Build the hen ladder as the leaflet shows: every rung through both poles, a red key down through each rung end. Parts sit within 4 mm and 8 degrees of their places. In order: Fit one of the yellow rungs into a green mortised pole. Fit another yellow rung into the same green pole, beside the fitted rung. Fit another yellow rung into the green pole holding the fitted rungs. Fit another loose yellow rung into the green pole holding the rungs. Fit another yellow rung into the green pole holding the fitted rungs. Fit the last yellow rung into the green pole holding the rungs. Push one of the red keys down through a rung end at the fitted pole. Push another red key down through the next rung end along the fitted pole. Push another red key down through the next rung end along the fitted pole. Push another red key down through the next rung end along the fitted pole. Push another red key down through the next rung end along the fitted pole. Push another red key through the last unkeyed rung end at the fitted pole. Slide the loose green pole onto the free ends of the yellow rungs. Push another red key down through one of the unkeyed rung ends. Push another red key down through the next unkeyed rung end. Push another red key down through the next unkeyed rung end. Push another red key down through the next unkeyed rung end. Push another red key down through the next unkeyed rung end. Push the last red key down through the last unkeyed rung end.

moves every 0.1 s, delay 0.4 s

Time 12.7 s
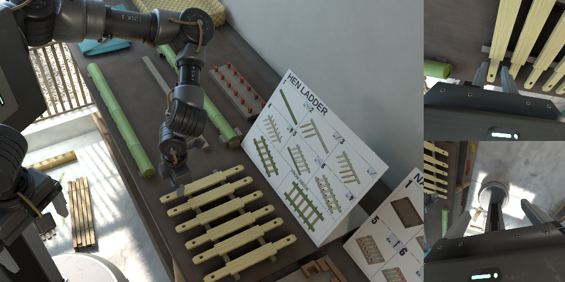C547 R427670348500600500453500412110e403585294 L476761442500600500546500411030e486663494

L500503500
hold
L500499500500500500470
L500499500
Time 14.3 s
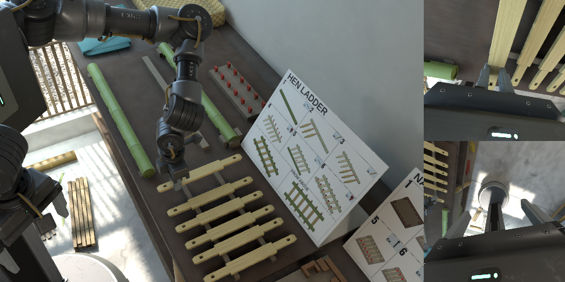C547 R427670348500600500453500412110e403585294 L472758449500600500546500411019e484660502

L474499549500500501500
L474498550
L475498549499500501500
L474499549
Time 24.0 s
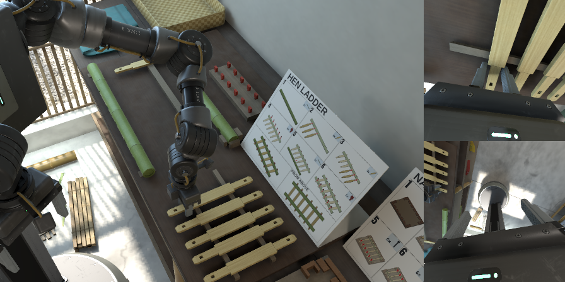C547 R427670348500600500453500412110e403585294 L482768430499600500547500412032e485672485

L500499500
L500491500
L499483502
L495477510
L489477521
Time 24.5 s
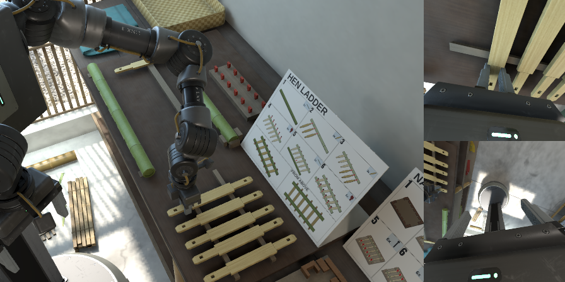C547 R427670348500600500453500412110e403585294 L482768430499600500547500412019e485672485

L482484534
L476493545500500501500
L474499550499500502500
L474499550
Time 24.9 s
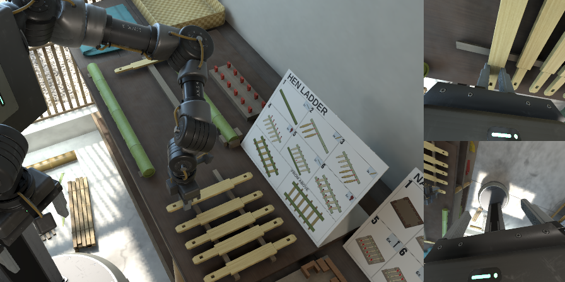C547 R427670348500600500453500412110e403585294 L481761433500600500547500412019e486668490

L474499550
L474499550500500501500
L474499550
L474498550499500501500
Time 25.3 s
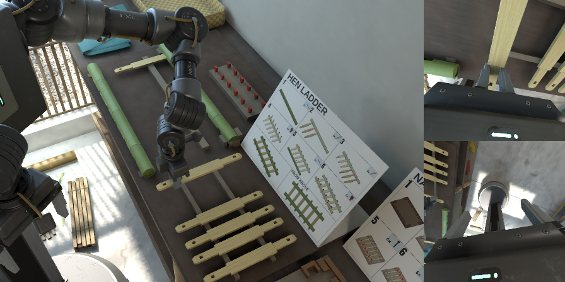C547 R427670349500600500453500412110e403585294 L471758451498600499547500412019e479664509

L474498550499500501500
L474498550499500501500
L474499550
L474499550500500501500
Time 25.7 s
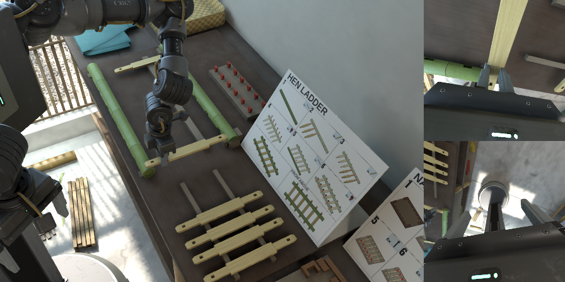C547 R427670348500600500453500412110e403585294 L461757471497600499547500412019e467657528

L474498550500500501500
L474498550499500501500
L474498550499500501500
L474498549499500501500
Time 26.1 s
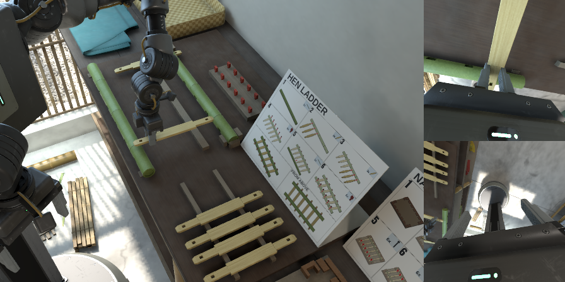C547 R427670349500600500453500412110e403585294 L450757492496600498546500411019e454644542

L474498549e483478509
L474498549
L475499549499500501500
L473499550
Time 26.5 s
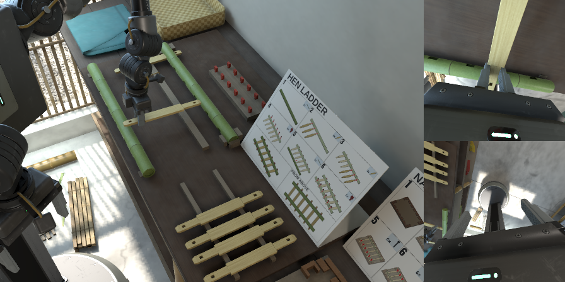C547 R427670349500600500453500412110e403585294 L439756512494600497546500411019e445631548

L474498549
L474499550500500501500
L475501549
Re500500501 L477505545e509518497
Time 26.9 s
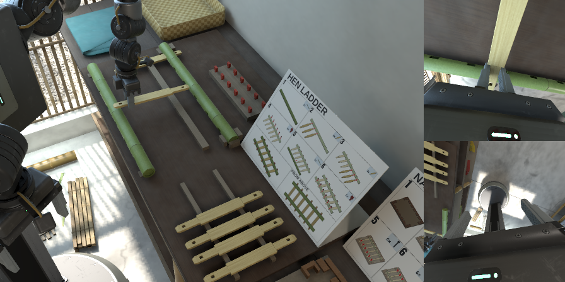C547 R427670348500600500453500412110e403585294 L428756532492600496546500411019e440625550

L483512532e511526496
L489517518
L497513507
L499505502
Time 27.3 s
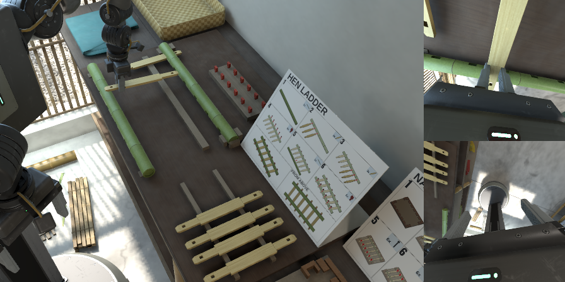C547 R427670349500600500453500412110e403585294 L417756552491599495546500411019e441628550

hold
hold
hold
hold
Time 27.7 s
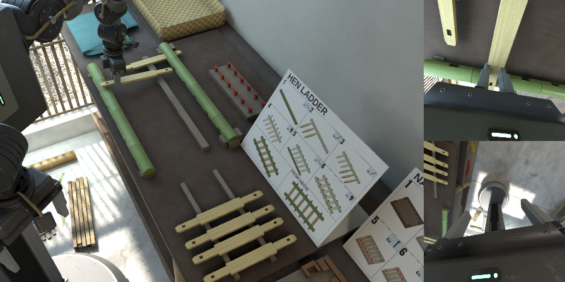C547 R427670349500600500453500412110e403585294 L413761560491599495546500411019e443635549

L505500502500500501500
L509501504
L511503505500499500500
L511505505501499498500
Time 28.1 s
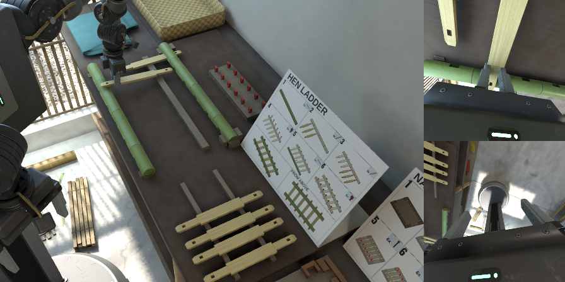C547 R427670348500600500453500412110e403585294 L413761559491600495546500411019e443635549

L511506505501500497500
L511507505502500496500
L510509506502500496500
L511509506503500495500
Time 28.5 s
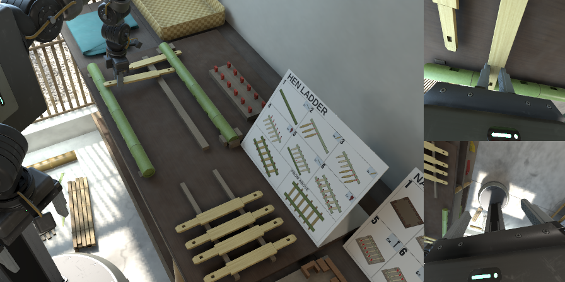C547 R427670349500600500453500412110e403585294 L416762561491599495547500412019e443635549

L516507508502500496500
L520505510
L522502511501500499500
L520500510
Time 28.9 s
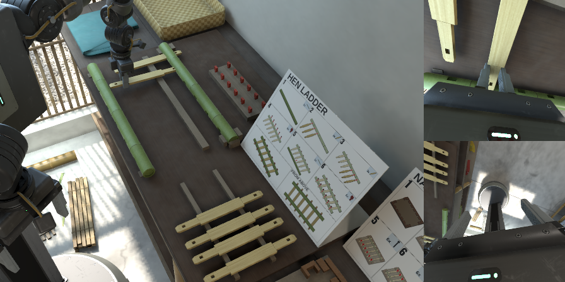C547 R427670349500600500453500412110e403585294 L421766564496600498547500412019e444639549

L512499507
hold
hold
L501500500500500499500
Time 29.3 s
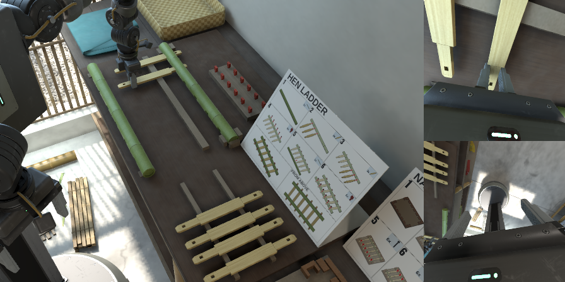C547 R427670349500600500453500412110e403585294 L429767567499600500547500412019e444639548

hold
hold
L501499500500500500513
hold
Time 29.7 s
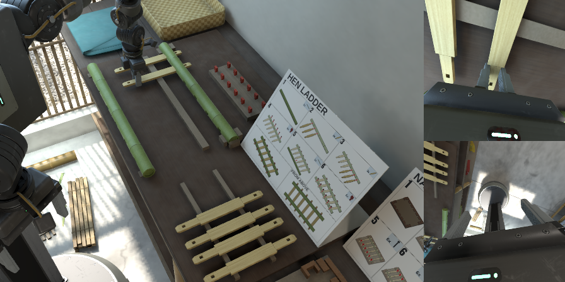C547 R427670348500600500453500412110e403585294 L431767569499600500547500412019e444639548

hold
hold
L499498500
L499486500
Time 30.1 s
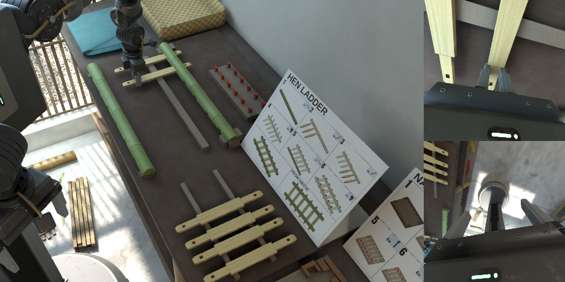C547 R427670348500600500453500412110e403585294 L431767569499600500547500412028e444639548

L500474497
L505475485
L510484470
L515493457
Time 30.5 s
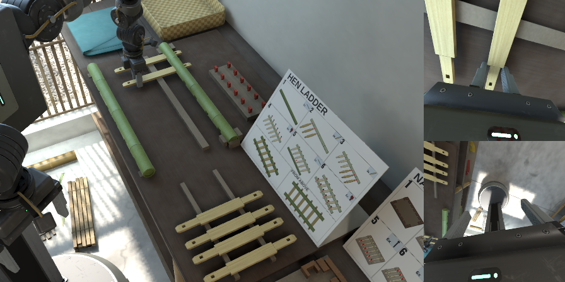C547 R427670349500600500453500412110e403585294 L431765569499600500547500412032e444637549

L519497450
L520500447
L519500448
L519501447
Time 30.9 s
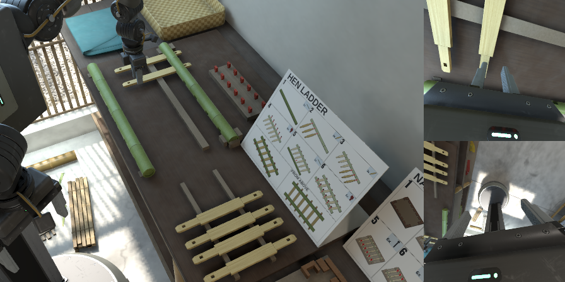C547 R427670348500600500453500412110e403585294 L435758558499600500547500412032e443626549

L519501447
L519500448
L519500448
L519501448
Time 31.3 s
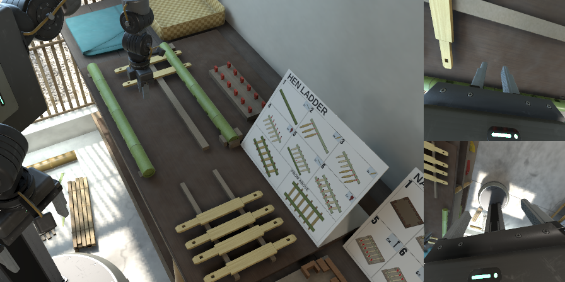C547 R427670349500600500453500412110e403585294 L443758537499600500547500412032e444626549

L520501447
L520501448
L520501448
L519501448
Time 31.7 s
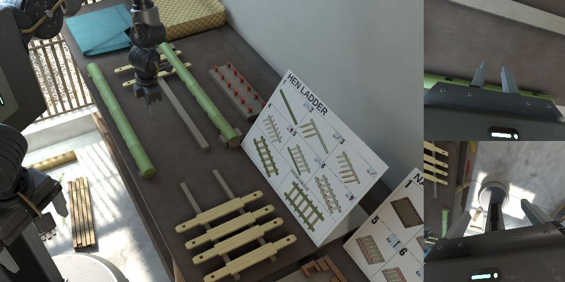C547 R427670349500600500453500412110e403585294 L451758515499600500547500412032e447633547

L519500448501500500500
L519500447
L519500447e530532464
L519501448
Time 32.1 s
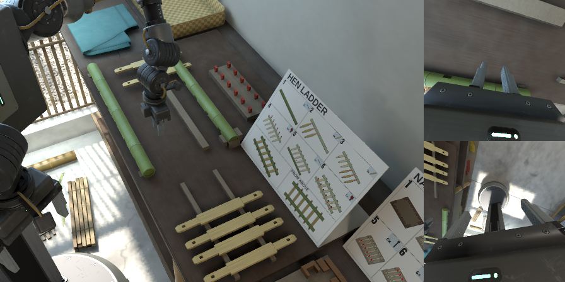C547 R427670349500600500453500412110e403585294 L460758494499600499547500412032e455647541

L519501448
L519501447
L519500447500501500500
L518500448e528509449
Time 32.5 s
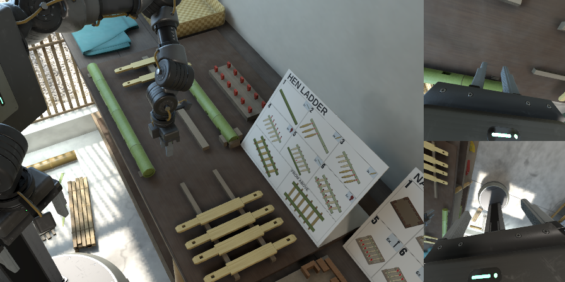C547 R427670349500600500453500412110e403585294 L468758473499600500547500412032e466660527

L518500447e531498444
L519499448e529492444
L519499448e523494444
L519500448e517497447
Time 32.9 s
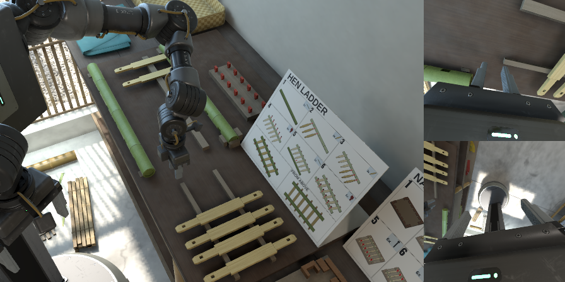C547 R427670349500600500453500412110e403585294 L476759451499600500546501411032e478669508

L517500451e513496449
L514500461e509495458
L511499471
L505500486
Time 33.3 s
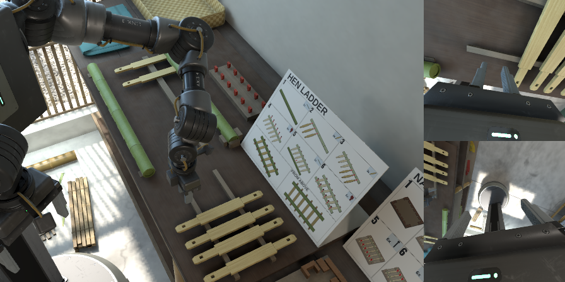C547 R427670348500600500453500412110e403585294 L484759430499600500546501411032e488666485

L502500495
L500500500
hold
L499502500
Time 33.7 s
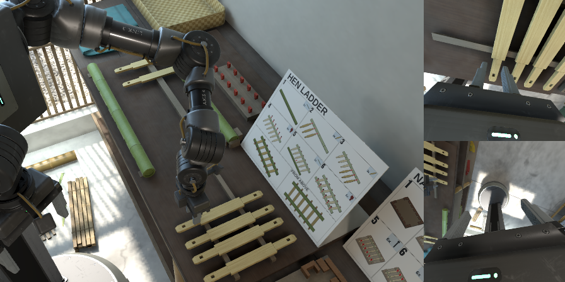C547 R427670348500600500453500412110e403585294 L489759417499600500546501411032e491665472

L500511500
L500521501
L500522501
L500517501
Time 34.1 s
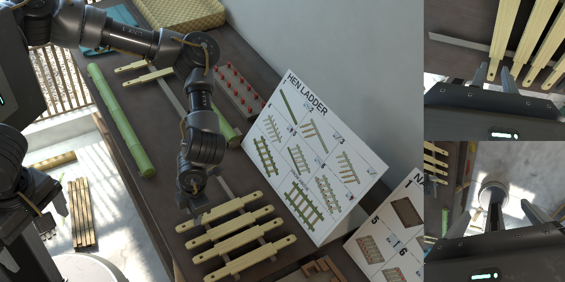C547 R427670349500600500453500412110e403585294 L489759417499600500546501411032e490665472

L500509500
hold
hold
L500500499500500500468
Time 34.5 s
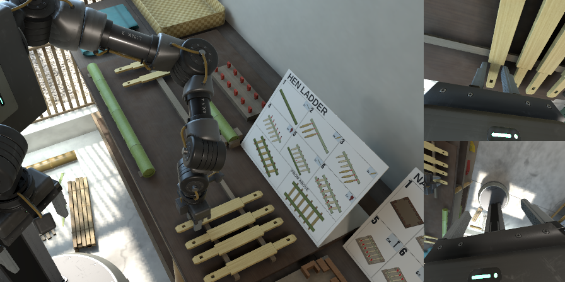C547 R427670348500600500453500412110e403585294 L489767417499600500546501411032e489669471

L500500500
hold
hold
hold
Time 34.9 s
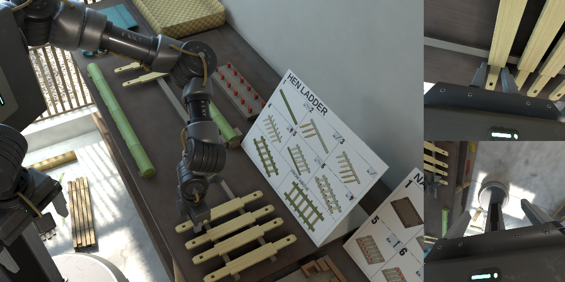C547 R427670348500600500453500412110e403585294 L489768417499600500546501411032e488670471

hold
L500498500
L500491500
L499483501
L495477510
L488477522
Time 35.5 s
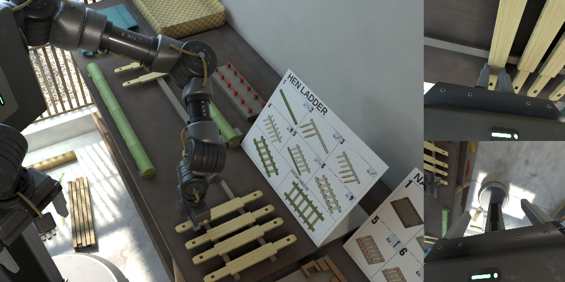C547 R427670348500600500453500412110e403585294 L489768417499600500546501411019e488670471

L482484536
L476493547499500501500
L473499552499500502500
L473499552e487492550
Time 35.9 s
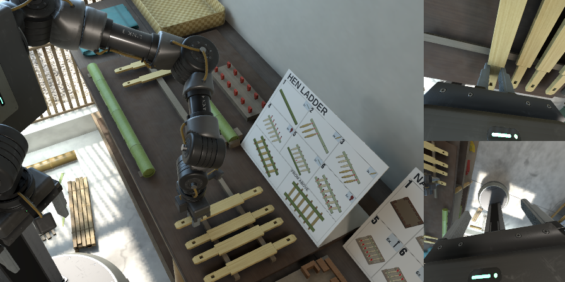C547 R427670348500600500453500412110e403585294 L487761420499600500546501411019e490666476

L474499551
L473499551500500501500
L473499551500500502500
L473498551
